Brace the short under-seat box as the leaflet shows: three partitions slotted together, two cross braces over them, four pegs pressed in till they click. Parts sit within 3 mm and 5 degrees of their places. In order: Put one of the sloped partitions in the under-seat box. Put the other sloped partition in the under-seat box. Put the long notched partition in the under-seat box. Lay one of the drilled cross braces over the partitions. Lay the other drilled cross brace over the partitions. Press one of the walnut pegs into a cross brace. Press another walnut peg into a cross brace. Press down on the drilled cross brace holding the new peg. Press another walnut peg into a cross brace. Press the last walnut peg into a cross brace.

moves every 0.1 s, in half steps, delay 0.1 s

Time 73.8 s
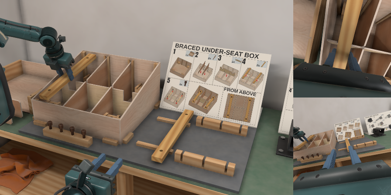C527 R479637433541500591591500459040e435628311 L417643583516591537592500461037e339572541

L502514508
L500516500
L498516499
L500518500496500502500
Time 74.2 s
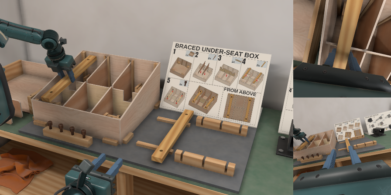C527 R479637433541500591591500459040e435628311 L417647585516591538592499462037e341572542

L502516501492500502500
L501516498491500504500
L498514499493500503500
L498508499496500502500
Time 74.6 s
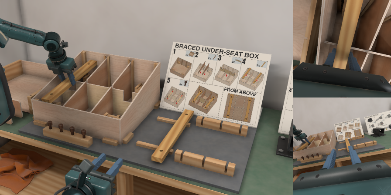C527 R479637433541500591591500459040e435628311 L418650585514593533592499462037e343573543

L500502500
hold
hold
hold
L500510500495500504500
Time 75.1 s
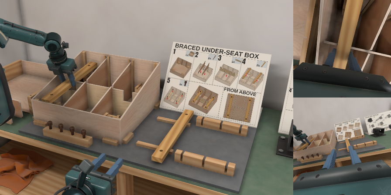C527 R479637433541500591591500459040e435628311 L418651585514594532592499462037e344573544

L498520499492500509500
L497528501491500511500
L497528501494500510500
L499522502496500507500
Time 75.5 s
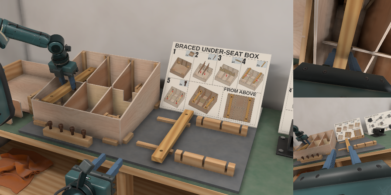C527 R479637433541500591591500459040e435628311 L417656585508596527592503462037e347573546

L500514500
L501506498
L504502498
L507502497498500499500
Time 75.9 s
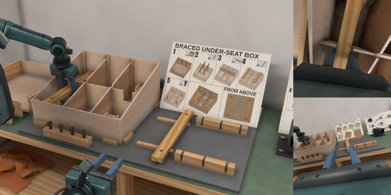C527 R479637433541500591591500459040e435627311 L417658585506596526592505462037e350574547

L507502497498500496500e500506500
L504504498497498493500e492508498
L503502499498498492500
L502502501498498492500
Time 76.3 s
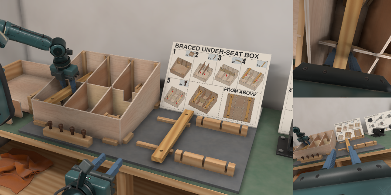C527 R479637433541500591591500459040e435628311 L418659584508597524592502461037e350575547

L499504502
hold
hold
hold
L500502500500500500523
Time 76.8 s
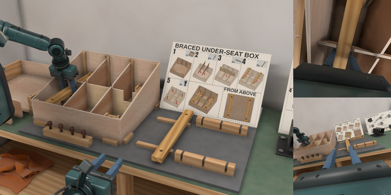C527 R479637433541500591591500459040e435628311 L418659585511597524592499462037e349575546

hold
hold
hold
hold
